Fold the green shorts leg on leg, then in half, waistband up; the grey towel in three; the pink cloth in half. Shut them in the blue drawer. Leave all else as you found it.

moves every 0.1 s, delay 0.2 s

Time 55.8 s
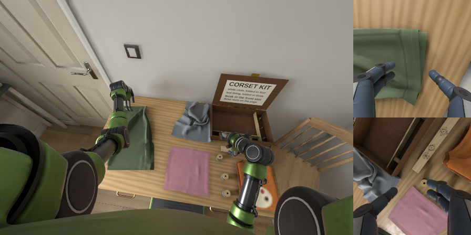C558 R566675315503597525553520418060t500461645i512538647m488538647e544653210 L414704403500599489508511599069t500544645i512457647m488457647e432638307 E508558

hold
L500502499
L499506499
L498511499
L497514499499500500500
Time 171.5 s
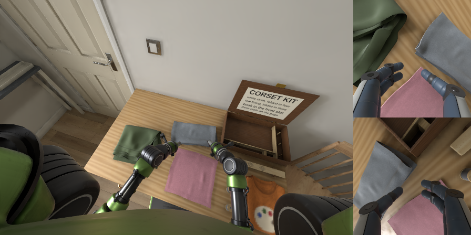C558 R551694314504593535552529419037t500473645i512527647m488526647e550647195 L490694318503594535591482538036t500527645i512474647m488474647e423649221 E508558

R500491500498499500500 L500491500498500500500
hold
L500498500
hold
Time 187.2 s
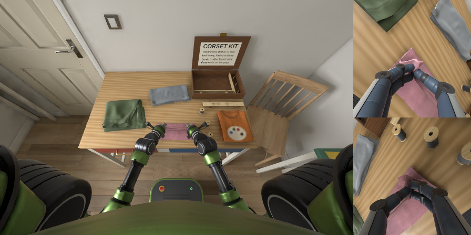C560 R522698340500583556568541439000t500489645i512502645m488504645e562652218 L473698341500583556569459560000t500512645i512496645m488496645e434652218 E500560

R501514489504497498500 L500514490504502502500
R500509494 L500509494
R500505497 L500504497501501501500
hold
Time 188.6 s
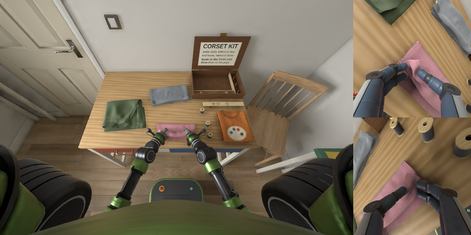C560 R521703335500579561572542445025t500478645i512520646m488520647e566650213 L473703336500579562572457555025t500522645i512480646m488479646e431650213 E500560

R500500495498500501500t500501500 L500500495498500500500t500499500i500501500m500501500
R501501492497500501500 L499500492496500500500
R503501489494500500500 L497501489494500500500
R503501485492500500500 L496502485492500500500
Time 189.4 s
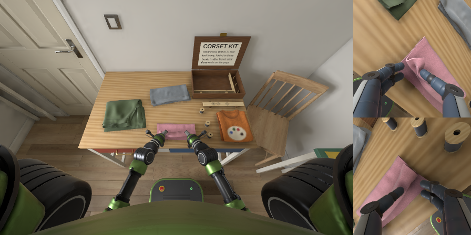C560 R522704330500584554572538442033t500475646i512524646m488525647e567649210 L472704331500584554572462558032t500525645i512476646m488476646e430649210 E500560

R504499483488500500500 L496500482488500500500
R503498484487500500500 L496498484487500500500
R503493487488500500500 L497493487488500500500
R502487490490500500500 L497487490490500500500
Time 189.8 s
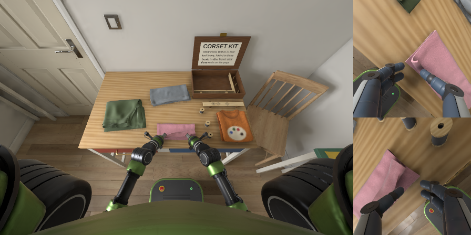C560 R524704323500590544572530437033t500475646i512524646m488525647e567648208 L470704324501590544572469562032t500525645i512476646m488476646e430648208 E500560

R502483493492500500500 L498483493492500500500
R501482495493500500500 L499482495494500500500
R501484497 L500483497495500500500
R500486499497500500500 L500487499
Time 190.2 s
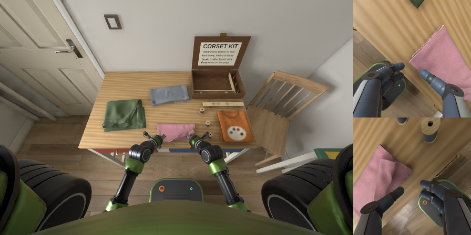C560 R524701319500595532572523434033t500475646i512524646m488525647e565648208 L469701320501595532572477566032t500525645i512476646m488476646e431649208 E500560

L500492500
R500496500 L500496500499500500500
hold
hold
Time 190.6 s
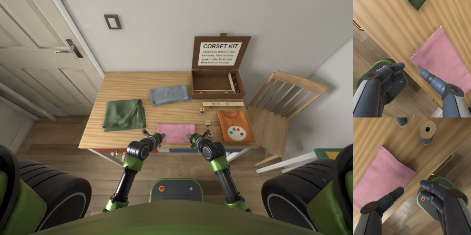C560 R524696318500596528572520433033t500475646i512524646m488525647e565649209 L469696319501596528572480566032t500525645i512476646m488476646e432649209 E500560

hold
B498500500
B490500500
B477501500
B465501500
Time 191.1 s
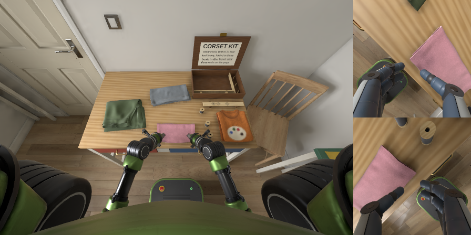C560 R525696318500596528572519433033t500475646i512524646m488525647e564649209 L469696319501596527572480567032t500525645i512476646m488476646e432649209 E500560

B455501500
B446501501
B440501501
B436501500
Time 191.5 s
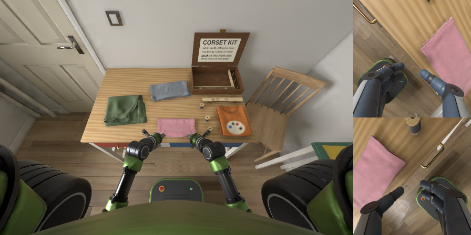C560 R525696317500596527572519433033t500475646i512524646m488525647e565649207 L469696318501596527572481567032t500525645i512476646m488476646e432649208 E500560

B434502500
B434502500
L499500499 B437501501
B442501501
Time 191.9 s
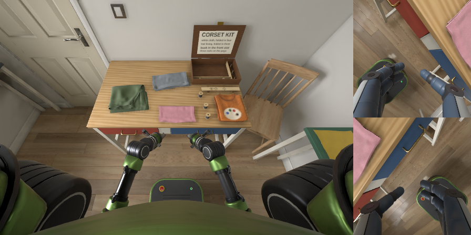C560 R524696318500596528572519433033t500475646i512524646m488525647e564649209 L469696319501596527572481567032t500525645i512476646m488476646e432649210 E500560

B449501500
B458501500
B469501500
R500501503 L500501503 B480501500
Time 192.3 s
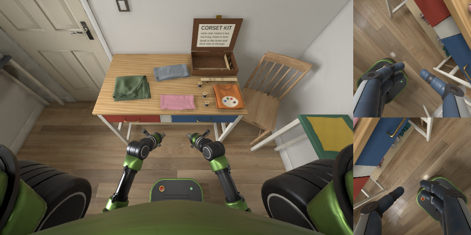C560 R525696319500596528572520433033t500475646i512524646m488525647e565649211 L469696320501596528572480567032t500525645i512476646m488476646e432649211 E500560

hold
hold
hold
hold
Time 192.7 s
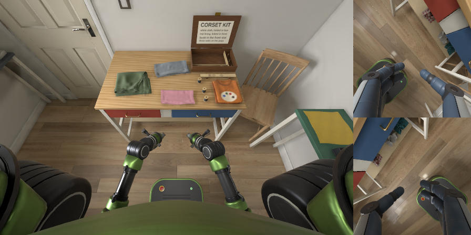C560 R525696319500596528572520433033t500475646i512524646m488525647e564649211 L469696320501596528572480567032t500525645i512476646m488476646e432649211 E500560

hold
hold
hold
hold
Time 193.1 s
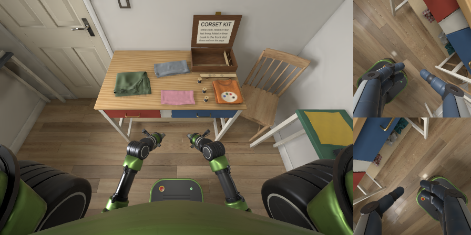C560 R525696318500596527572519433033t500475646i512524646m488525647e564649209 L469696319501596527572481567032t500525645i512476646m488476646e432649209 E500560

hold
R504503505501498497500
R508507509503496493500
R514512515506493488500
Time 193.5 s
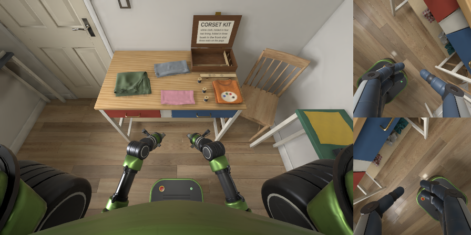C560 R525696318500596528572519433033t500475646i512524646m488525647e565649209 L469696319501596528572480567032t500525645i512476646m488476646e432649210 E500560

R518515519507491484500
R520516522508490482500
R521515523508489481500
R521515523508489481500
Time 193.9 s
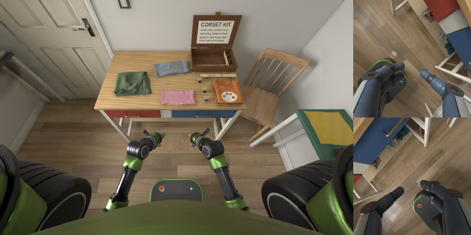C560 R529700323509594533578514439033t500475646i512524646m488525647e563650211 L469696319501596528572480567032t500525645i512476646m488476646e432649210 E500560

R520514523507488481500
R519513522507488481500
R519512522506488481500
R518511521506488481500
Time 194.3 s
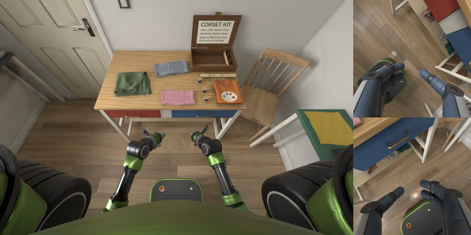C560 R536705331524587543587501451033t500475646i512524646m488525647e561652215 L469696319501596527572480567032t500525645i512476646m488476646e432649210 E500560

R517510521505488482500
R516509521505487482500
R515509521505487482500
R514509520505487481500
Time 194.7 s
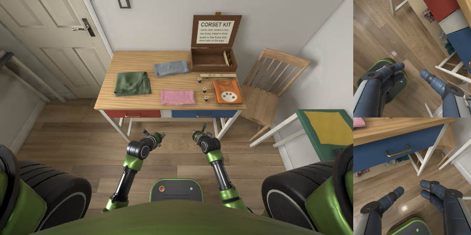C560 R543709339535577553591484463033t500475646i512524646m488525647e559653219 L469696319501596527572480567032t500525645i512476646m488476646e432649210 E500560

R513508520505487481500
R512508519504486481500
R511508519503486482500
R510508518503486482500
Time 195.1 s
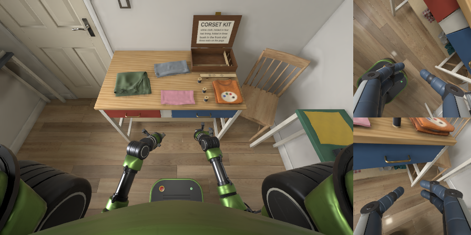C560 R548711346542565563591465476033t500475646i512524646m488525647e557654223 L469696319501596527572480567032t500525645i512476646m488476646e432649209 E500560

R509508518503486482500
R508507517502485482500
R507508516502485482500
R506508516502485482500
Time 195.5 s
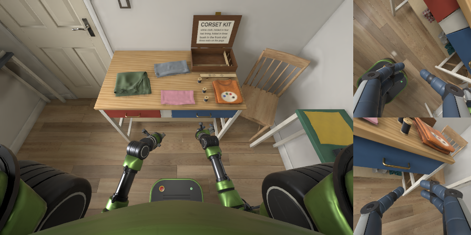C560 R551714353543553573584447489033t500475646i512524646m488525647e556655228 L469696319501596527572480567032t500525645i512476646m488476646e432649209 E500560

R505508516502485482500
R504508515501485483500
R504509514500485483500
R503509513500485483500
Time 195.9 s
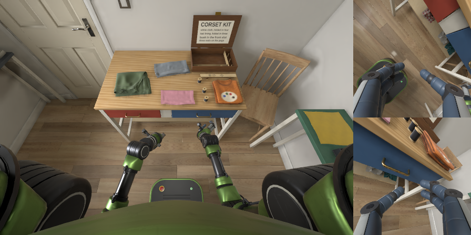C560 R554717359540543581572430501033t500475646i512524646m488525647e554656232 L469696319501596527572480567032t500525645i512476646m488476646e432649209 E500560

R502510512500484483500
R501510512500484483500
R500511511499483483500
R500512510499483484500
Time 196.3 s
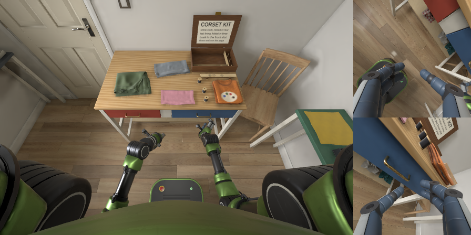C560 R555720364532535588555417513033t500475646i512524646m488525647e554656236 L469696319501596527572480567032t500525645i512476646m488476646e432649209 E500560

R500512509499484484500
R499513508498484484500
R498513507498484484500
R498514506498483485500
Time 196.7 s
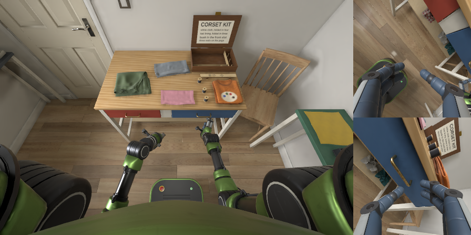C560 R554724368521530593534409522033t500475646i512524646m488525647e553657241 L469696319501596527572480567032t500525645i512476646m488476646e432649209 E500560

R498515505498483485500
R498513504498485487500
R498510502498489490500
R499506500
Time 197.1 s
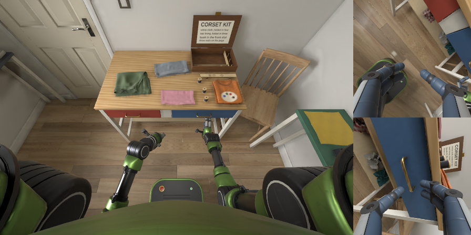C560 R553729370508530595512405529033t500475646i512524646m488525647e553657245 L469696319501596527572480567032t500525645i512476646m488476646e432649209 E500560

R499502500499497498500
R500500499
hold
hold
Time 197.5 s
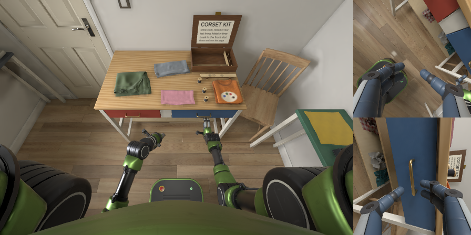C560 R553731371501531595501405531033t500475646i512524646m488525647e553657247 L469696319501596527572480567032t500525645i512476646m488476646e432649209 E500560

hold
R500500504
R500502510
R500504517
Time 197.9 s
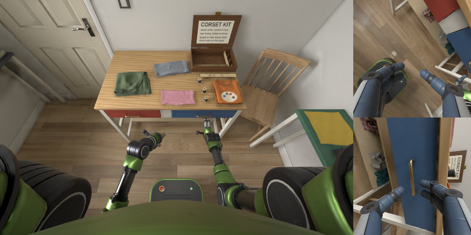C560 R553731371500531595501405531033t500475646i512524646m488525647e553657247 L469696319501596527572480567032t500525645i512476646m488476646e432649209 E500560

R500506522
R500506526500500499500
R500506527
R500504523
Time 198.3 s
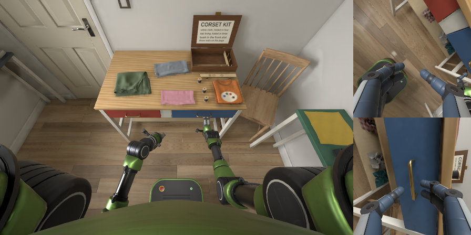C560 R553733377500531595501405531033t500475646i512524646m488525647e553656253 L469696319501596527572480567032t500525645i512476646m488476646e432649209 E500560

R500503517
R500501510
hold
hold
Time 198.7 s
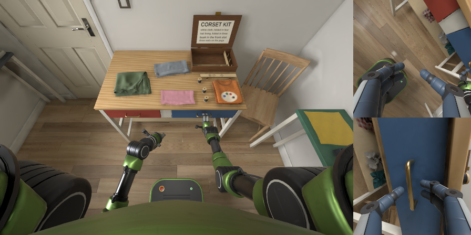C560 R553735384501531595500405531033t500475646i512524646m488525647e553655263 L469696319501596527572481567032t500525645i512476646m488476646e432649209 E500560

R500500499
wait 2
Rt500505500i500495500m500495500
hold
Rt500505500m500495500
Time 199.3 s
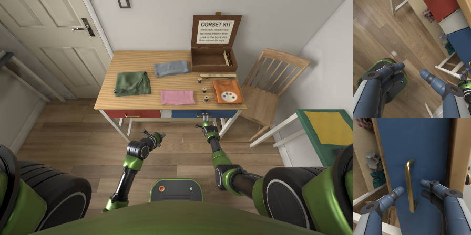C560 R553735385501531595500405531032t500475646i512524646m488525647e553654265 L469696319501596527572480567032t500525645i512476646m488476646e432649209 E500560

Rt500505500i500495500m500495500
Rt500505500i500495500m500495500
Rt500505500m500495500
Rt500505500i500495500m500495500
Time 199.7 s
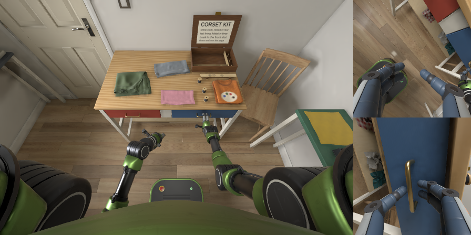C560 R553735385501531595500405531020t500481646i512519646m488518647e553654265 L469696319501596527572480567032t500525645i512476646m488476646e432649209 E500560

Rt500501500i500495500m500495500
Rt500499500m500495500
R500499499501500500500i500495500m500495500
R500499499i500495500m500495500
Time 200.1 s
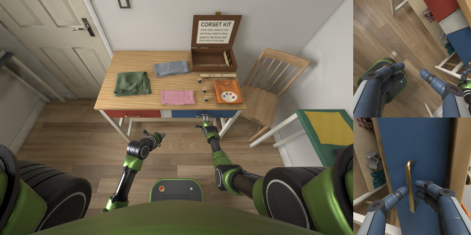C560 R553735385501531595500405531012t500484646i512513647m488513647e553654265 L469696319501596527572480567032t500525645i512476646m488476646e432649209 E500560

Ri500495500m500495500
Ri500495500m500495500
Rt500502499i500500499m500499499
Rt500511496i500494497m500493497
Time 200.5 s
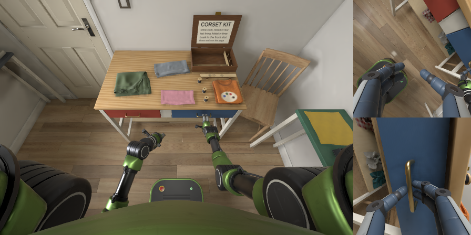C560 R553735385501531595500405531008t500483646i512508647m488507647e553654265 L469696319501596527572480567032t500525645i512476646m488476646e432649209 E500560

Rt500520491i500487493m500486493
Rt500525487i500482491m500481490
Rt500523488i500482491
hold
hold
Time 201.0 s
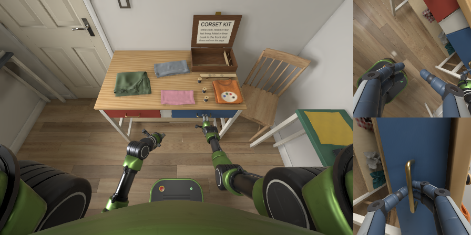C560 R553735385501531595500405531002t500487644i512506645m488506646e553654265 L469696319501596527572481567032t500525645i512476646m488476646e432649209 E500560

Rt500517491i500491495m500490495
hold
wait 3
R500499499
hold
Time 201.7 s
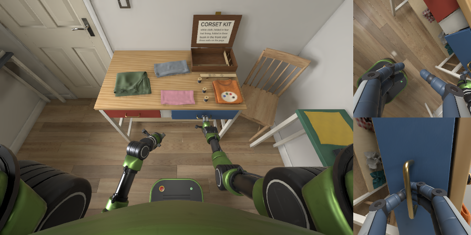C560 R553736385501531595500405531000t500492642i512498642m488497643e553654264 L469696319501596527572481567032t500525645i512476646m488476646e432649209 E500560

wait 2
Rt500516491m500491495
hold
R500498497i500492496m500492495
R500498494
R500498492t500515491i500493496
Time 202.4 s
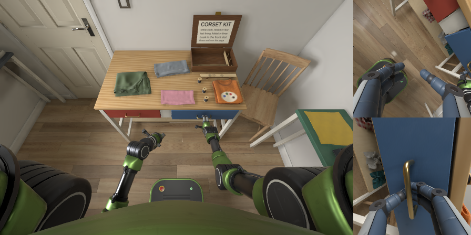C560 R553736385501530595500405530000t500493642i512498642m488498643e553654265 L469696319501596527572481567032t500525645i512476646m488476646e432649209 E500560

R500498490
R500498490m500493495
R500498490t500514491
R500498490
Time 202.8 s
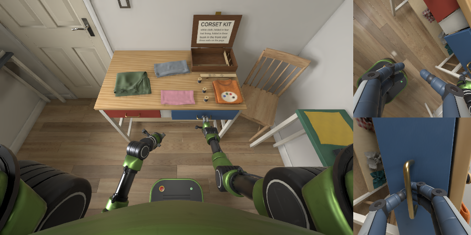C560 R553736383501530595500405530000t500493642i512498642m488498643e553655263 L469696319501596527572481567032t500525645i512476646m488476646e432649209 E500560

R500498490i500494496
R500498491t500514491m500494496
R499498491t500513491
R499498491
